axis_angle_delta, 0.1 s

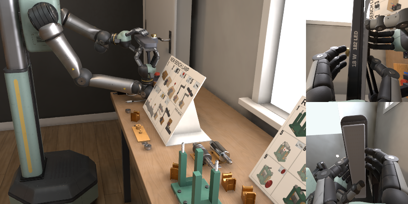R 555 -328 294, -1 -6 100, 100 -1 1, 39, tips 0 -30 145, 23 27 146, 0 27 146, -23 27 146. L 556 -256 322, 82 -57 -1, 0 2 -100, 52, tips 0 35 145, 23 -34 146, 0 -34 146, -23 -34 147. Base. Camera 239 -1769 557, 22 91 -35, 97 -23 0

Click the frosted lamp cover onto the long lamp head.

right position: 0.0 0.0 0.1; rotation: 0.82 -0.57 0.02 0.1; gripper: 2.5; thumb: 0.0 2.2 -0.7; index: 0.0 -1.3 -0.4; middle: 0.0 -1.1 -0.3; ring: 0.0 -1.0 -0.3
left position: -0.1 0.0 0.0; gripper: 5.1; thumb: 0.0 0.0 0.0; index: 0.0 0.0 0.0; middle: 0.0 0.0 0.0; ring: 0.0 0.0 0.0
base: 0.0 0.0 0.0
